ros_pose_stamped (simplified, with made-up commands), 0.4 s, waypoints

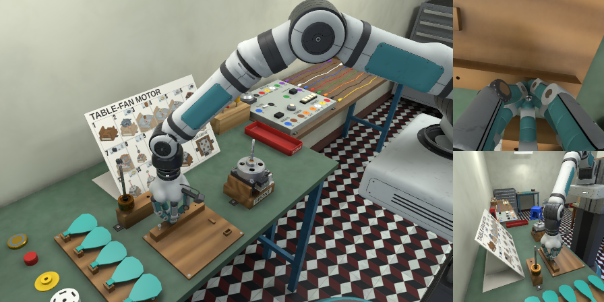R 571 382 50, 0 0 -100, 71 70 0, 0, tips 0 -8 147, 8 -3 149, 4 5 147, -4 4 150, -7 -2 147. Base. Camera 4 819 761, 54 -62 -57, -74 -68 4
pose: {position: {x: 0.5706, y: 0.3819, z: 0.0498}, orientation: {x: 0.385, y: 0.923, z: -0.001, w: 0.000}}
gripper: {position: 0.0000}
thumb: {thumb_x: 0.0000, thumb_y: -0.0083, thumb_z: 0.1467}
index: {index_x: 0.0075, index_y: -0.0032, index_z: 0.1487}
middle: {middle_x: 0.0045, middle_y: 0.0055, middle_z: 0.1472}
ring: {ring_x: -0.0040, ring_y: 0.0043, ring_z: 0.1497}
little: {little_x: -0.0069, little_y: -0.0024, little_z: 0.1472}
base: {forward: 0.0000, left: 0.0000, turn_left: 0.000}

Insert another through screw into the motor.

pose: {position: {x: 0.5692, y: 0.3816, z: 0.0563}, orientation: {x: 0.385, y: 0.923, z: -0.003, w: -0.001}}
thumb: {thumb_x: 0.0000, thumb_y: 0.0018, thumb_z: 0.1409}
index: {index_x: -0.0076, index_y: 0.0028, index_z: 0.1394}
middle: {middle_x: -0.0037, middle_y: -0.0046, middle_z: 0.1394}
ring: {ring_x: 0.0062, ring_y: -0.0095, ring_z: 0.1400}
little: {little_x: 0.0061, little_y: 0.0016, little_z: 0.1392}
base: {forward: -0.0001, left: 0.0000, turn_left: 0.000}
